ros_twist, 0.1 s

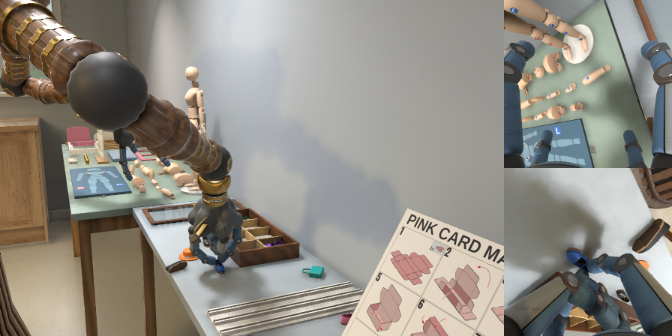R 539 -210 28, 9 30 -95, -13 95 29, 0, tips 0 35 114, 11 0 174, 0 -8 139, -12 0 175. L 447 466 180, 52 35 -78, 45 -89 -10, 195, tips 0 110 179, 110 0 179, 0 -110 179, -110 0 179. Base. Camera 278 -1301 500, 30 93 -21, 95 -31 0

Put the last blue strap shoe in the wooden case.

right_twist: {linear: {x: -0.001, y: 0.001, z: 0.015}, angular: {x: 0.00, y: 0.00, z: 0.00}}
right_gripper: {position: 0.000}
right_thumb: {thumb_x: 0.000, thumb_y: 0.000, thumb_z: 0.000}
right_index: {index_x: 0.000, index_y: 0.000, index_z: 0.000}
right_middle: {middle_x: 0.000, middle_y: 0.000, middle_z: 0.000}
right_ring: {ring_x: 0.000, ring_y: 0.000, ring_z: 0.000}
left_twist: {linear: {x: 0.000, y: 0.000, z: 0.000}, angular: {x: 0.00, y: 0.00, z: 0.00}}
left_gripper: {position: 0.195}
left_thumb: {thumb_x: 0.000, thumb_y: 0.000, thumb_z: 0.000}
left_index: {index_x: 0.000, index_y: 0.000, index_z: 0.000}
left_middle: {middle_x: 0.000, middle_y: 0.000, middle_z: 0.000}
left_ring: {ring_x: 0.000, ring_y: 0.000, ring_z: 0.000}
cmd_vel: {linear: {x: 0.000, y: 0.000}, angular: {z: 0.00}}
